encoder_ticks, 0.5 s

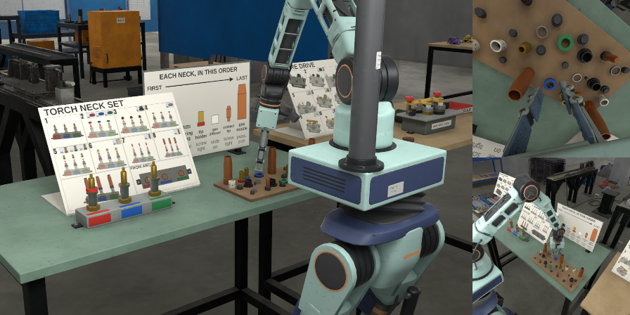R joints 21 44 4 105 10 24 -73, 529 -128 57, 14 7 -99, -71 70 -5, 38. Torso joints 430. Base. Camera -822 1045 586, 75 -60 -28, -62 -78 0
2285,2553,2090,3245,2158,2325,1223,38,430,0,0,2048

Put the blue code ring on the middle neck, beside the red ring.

2259,2553,2069,3237,2149,2340,1244,38,430,0,0,2048
